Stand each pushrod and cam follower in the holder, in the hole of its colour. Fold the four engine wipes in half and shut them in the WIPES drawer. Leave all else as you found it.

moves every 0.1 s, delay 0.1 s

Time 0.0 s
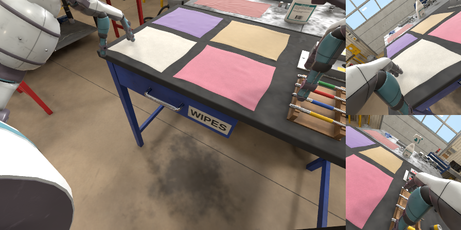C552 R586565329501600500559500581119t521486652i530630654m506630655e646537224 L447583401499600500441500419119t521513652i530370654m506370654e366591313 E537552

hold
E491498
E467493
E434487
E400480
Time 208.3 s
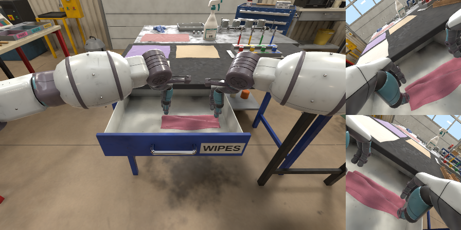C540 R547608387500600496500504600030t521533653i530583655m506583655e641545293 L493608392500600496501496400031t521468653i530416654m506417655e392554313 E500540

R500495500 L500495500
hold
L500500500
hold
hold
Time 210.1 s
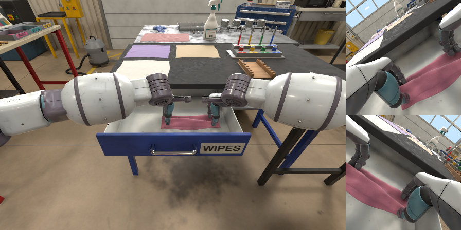C540 R547624389500600501500499600030t521533653i530583655m506583655e640552293 L495624391501600501500501400031t521468653i530416654m506417655e391562311 E500540

hold
hold
hold
R500501500
L500501500
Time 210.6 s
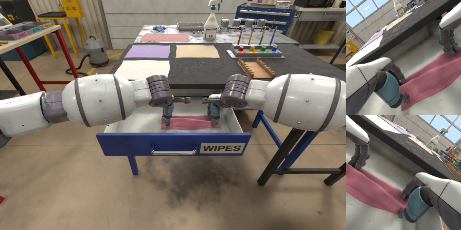C540 R547625389500600501500499600030t521533653i530583655m506583655e640552293 L495625391501600501500501400031t521468653i530416654m506417655e391562311 E500540

R500502500 L500502500
R500502500 L500502500
R500502500 L500502500
R500502500 L500502500
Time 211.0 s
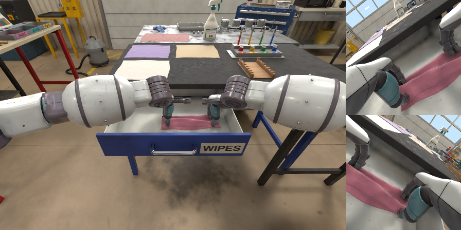C540 R547625389500600501500499600030t521533653i530583655m506583655e640553293 L495625391501600501500501400031t521468653i530416654m506417655e391562311 E500540

R500503500 L500502500
L500502500
R500502500
hold
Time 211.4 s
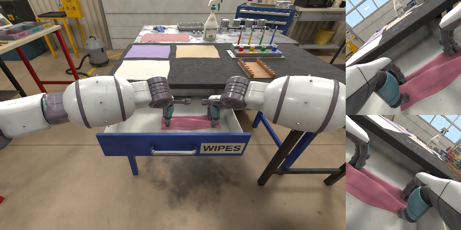C540 R547626389500600501500499600030t521533653i530583655m506583655e640553293 L495626391501600501500501400031t521467653i530416654m506417655e391563311 E500540

hold
Rt500498500i500502500m500502500 L500501501t500502500i500499501m500498500
R501502501t500494500i500505500m500505500 L500502502t500506500i500495500m500494499
R501502502t500489500i500508500m500508500 L500502503t500511500i500492500m500489499
R500502503t500485500i500510500m500511500 L500502503t501515500i500490500m500485500
R500502504t500482499i500511500m500513500 L500502503t501519499i500487500m500487500
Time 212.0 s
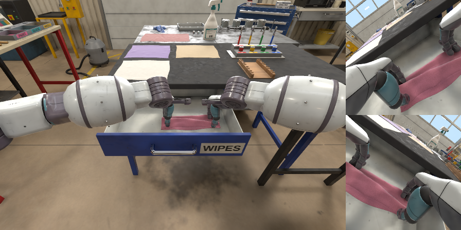C540 R547626390500600501500499600039t521529653i530588655m506587655e640553293 L495626392501600501500501400039t521471653i530413654m506412654e392563311 E500540

R500501503t501482499i500510500m500515500 L500502503t501520499i500485500
R500502503t501489499i500507500m499512500 L500503503t501516499i500486500m500497500
R500502503t500500501m499509500 L500502503t500510500i500496500
R500502504t500506501 L500501503t499504500i500502500
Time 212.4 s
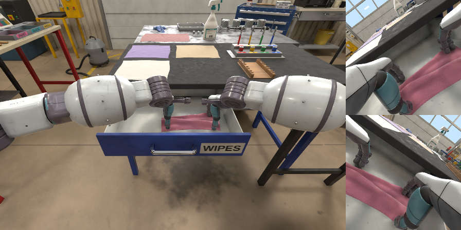C540 R547627391501600501500499600072t522509652i530600655m506602654e639553294 L495626393501600501500501400073t522491652i530397654m506399654e392563311 E500540

R500502504m500503500 L501501503t499500501
R500502503t500505500i500497500m500499500 L501502503t499497501
R500502503t500509499i500493499m500496500 L500502504t499495501
R500502504t501514499i500490499m500494500 L499502504t499493501
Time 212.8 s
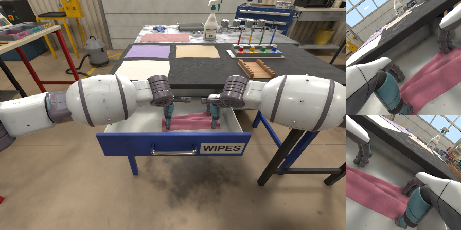C540 R547627392501600501500499600069t521514653i530601655m506605654e639554295 L495626394501600501500501400076t522495653i530398654m506399654e393563312 E500540

R500502504t501511499i500492499m500494500 L499502504t499492500
R500502503t500505500m500495500 L500502503t499492500
Ri500497500m500495500 L500502502t500492500
Rt499499501m500496501 Lt500493500
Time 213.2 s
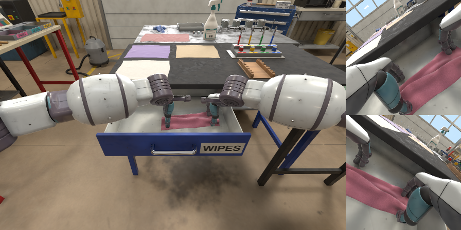C540 R547627394501600502500498600049t522526652i530591654m506599653e638554295 L495626395501600501500501400070t521489653i530399654m506399654e394563312 E500540

Rt500498501 L500502501t501494500
Rm500498501 Lt501495500
Rt500499500m500498500
hold
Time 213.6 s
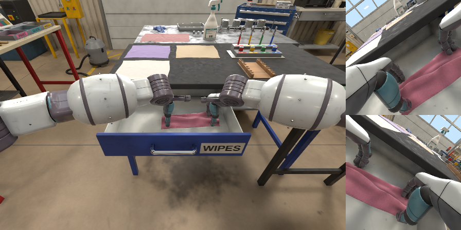C540 R547627394501600502500498600047t522525653i530589654m506594654e638554295 L495626395501600501500501400064t521483653i530399654m506399654e394563312 E500540

R501502500 L500501501t501498500
R501498500i500500501 L500497501t501499500
R500492500500500500500t500499500i500502500 L500491500502500500500
R500482500501500500500i500503500 L500480500t501501500
R500475500i500503500 L500473499502500501500t500503500
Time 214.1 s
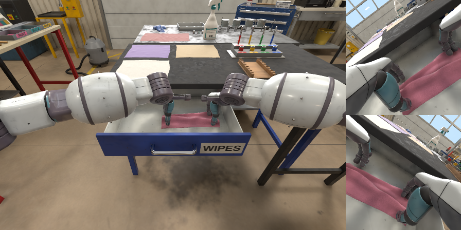C540 R547624393501600502500498600047t522524653i530590654m506593654e638553294 L495624395501600502500502400063t522482653i530399654m506399654e393563311 E500540

R500479500501500501500 L500478499e499488502
R500488500 L500488500e499491501
L500495501500500500500
R500499501
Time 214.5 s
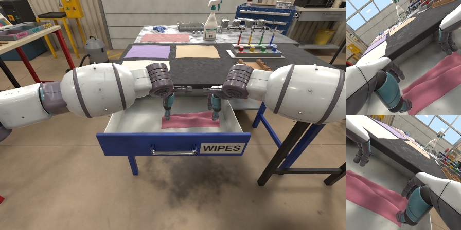C540 R547617394500600503500497600049t522524653i530593654m506593654e639550294 L495615396500600504500504400066t522485653i530399654m506399654e392558312 E500540

hold
hold
Rt500501500i500499500m500499500 L500500499t500498500i500502500m500501500
R500500499501500500500t500505500i500496500m500496500 L500500499t500495500i500505500m500504500
R500499498 L500500498501500500500
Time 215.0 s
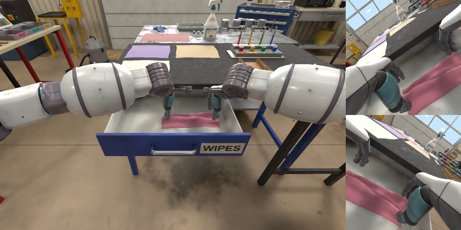C540 R547617394500600503500497600049t522524653i530592654m506593654e639551294 L495615395500600504500504400065t522485653i530399654m506399654e392558312 E500540

R500499497501500500500i500496500m500496500 L501500496t500495500i500505500m500504500
R500499497t499503500i500496500m500496500 L500500494501499500500t500496500i500505500m500504500
R500500496502500499500t499503500i500496500m500496500 L500499494m500504500
R500499495503500499500i500496500m500496500 L501499492501500500500t500497500i500504500m500504500
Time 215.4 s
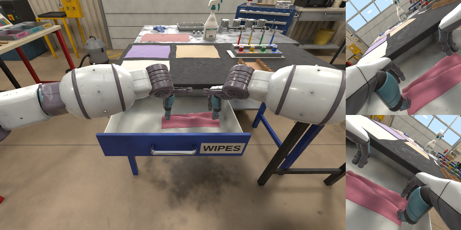C540 R547616393500600504500496600039t522529653i530588654m506588654e640551293 L495615394500600505501505400054t522479653i530405654m506404654e392559312 E500540

R500499494502500500500t500503500i500496500m500496500 L501499491502500500500t500497500i500504500m500504500
R500498493502500500500t500503500i500496500m500496500e506496495 L500500490502500500500t500496500i500504500m500504500
R500499493503500500500t500504500i500496500m500496500 L500499489502500500500i500504500m500504500
R500500493503500500500t500504500i500496500m500496500 L500499489502500500500t500496500i500504500m500504500
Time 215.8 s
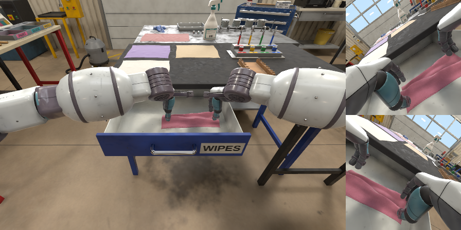C540 R547616390500600508500492600031t521532653i530583654m506583654e642550291 L495615390500600508501508400046t522476653i530410654m506409654e390559311 E500540

R500503493502500500500t500504500i500496500m500496500 L501500490502500500500t499496500i500504500m500504500e496498498
R500504494502500500500t500504500i500496500m500496500 L501502490502500500500i500504500m500504500
R500506494503500500500t500504500i500496500m500496500 L501503490502500500500t500496500i500504500m500504500
R500506495t500504500i500496500m500496500 L500505491502500500500t500496500i500504500m500504500
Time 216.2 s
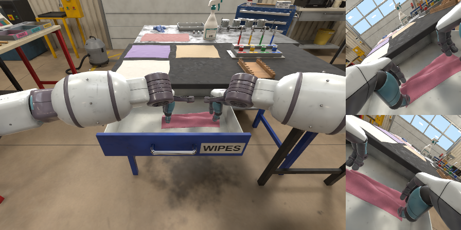C540 R547617387500599513500487599020t521537653i529577654m506578654e644552289 L495615385500599512501512401036t521471653i530415654m506414654e388560309 E500540

R500506495502500500500t500504500i500495500m500496500 L500507492503500500500t500496500i500504500m500504500
R500507497t500504500i500495500m500496500 L500508494t500496500i500504500m500504500
R500508500t500504500m500496500 L500509495502500500500t500496500i500504500m500504500
R500508502t500504500m500497500 L500510499t500496500i500504500m500504500
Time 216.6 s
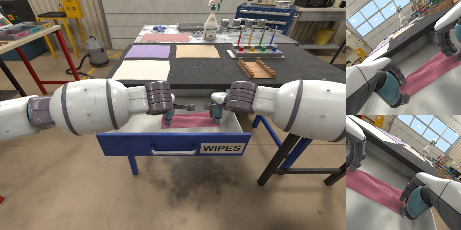C540 R547620386500599516500484599010t522542653i529572655m506573654e645554288 L496618382500599515501515401027t521467653i530420654m506419654e387563308 E500540

R500508502t500502499i500498499m500500501 L500511501t500496500i500504500m500504500
R500507503t500507498i500494498m500498499 L500510503t500495500i500504500m500504500
R500507503t500501500i501500500m500499500 L500510503t500495500i500504500m500504500e500501500
R500507503t500503499i500499500 L500509504t500495500i500504500m500504500
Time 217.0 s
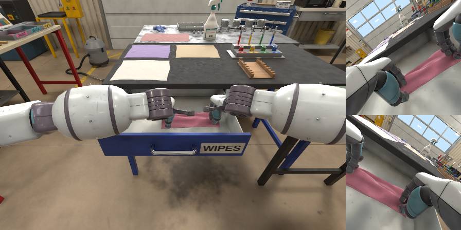C540 R547622386500599515500485599004t522546652i529569654m506571654e644555288 L496622382500599516501516401018t522463653i530424654m506423654e387565307 E500540

R500505504t501506498i500498499m500498499 L500506504t500495500i500504500m500504500
R500503503t500498501i500502501m500500501 L500505503t500495500i500503500m500504500
R500502502t500498501i500501500m500500501 Lt500498499m499500500
Rt500501500i500499500m500499500 L500501501t500492497i500506498m500502499
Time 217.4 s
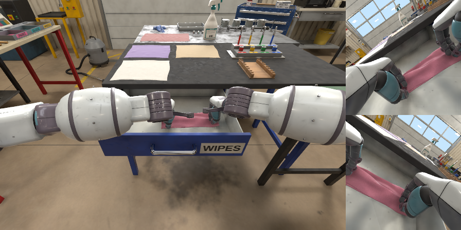C540 R547625388500599515500485599000t522550651i530567653m506569654e643556289 L496625384500599516501516401008t522457653i530429654m506428654e388565308 E500540

Rt500498501i500501501m500501500 Lt499500500i501500500m500499500
Rm500501500 Lt500496499i500503499m500502500
Lt501492498i500504498m500503499
Ri500501500 Lt501487496i499508497m500504498
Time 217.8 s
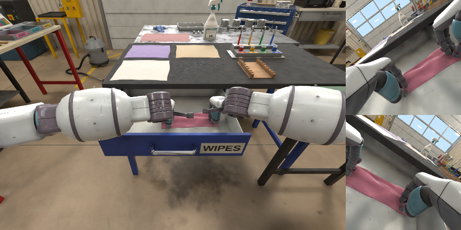C540 R547625388500599516500484599003t522547653i530569655m506570654e643556289 L496625384500599516501516401003t521453652i530431654m506429654e388566308 E500540

Lt501491497i500505498m500503499
R500501500 Lt501495498i500503499m500501500
L500501500t500507502i500496501m500497502
R500500500 L500500500t500505502i500497501
